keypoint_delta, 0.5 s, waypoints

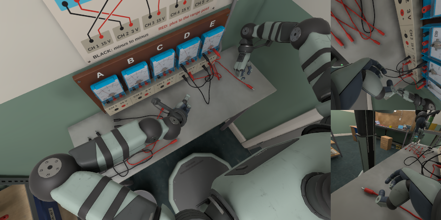R 385 710 458, 48 78 -40, -72 9 -69, 12, tips 15 22 90, 15 57 92, 5 36 63, -9 34 56. L 83 596 293, 53 6 84, 7 -100 2, 11, tips 14 -23 90, 15 -56 91, 5 -36 63, -9 -34 55. Base. Camera 762, -1 93 38, 100 1 0

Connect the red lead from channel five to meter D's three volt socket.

R514514491497510518499504504t500500500i500500500m500500499r500500500 L500500500500495500500504500t500500500i500500500m500500500r500500500 B500500500
